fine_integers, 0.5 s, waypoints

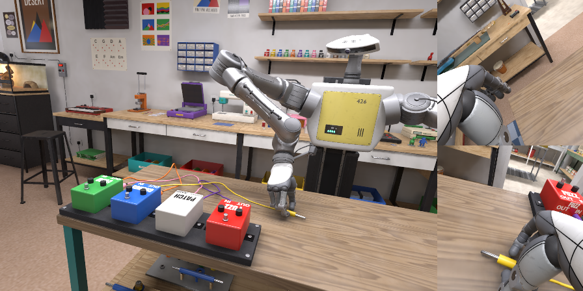R 588 -181 7, 9 30 -95, 96 -29 0, 13, tips 16 30 122, 18 71 123, 7 47 80, -11 43 71. L 559 378 287, 0 0 -100, -100 0 0, 104, tips 9 10 133, 25 -112 135, 6 -113 135, -11 -113 131. Base. Camera 1285 -189 382, -92 -30 -26, -32 95 5
58849,-18079,666,-23489,-17437,-3823,1267,1629,3013,12244,1791,7076,12350,703,4723,7997,-1076,4338,7130,55905,37763,28651,-22217,22204,12,10370,877,990,13310,2490,-11247,13484,646,-11256,13531,-1137,-11329,13127,0,0,0

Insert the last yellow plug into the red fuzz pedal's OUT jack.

58855,-18100,715,-23669,-17303,-3729,19,1794,3913,12249,1873,6177,12358,699,4756,7906,-1077,4343,7092,55898,37746,28660,-22202,22190,13,10370,877,990,13310,2491,-11247,13485,646,-11256,13531,-1140,-11329,13127,-24,-40,-1
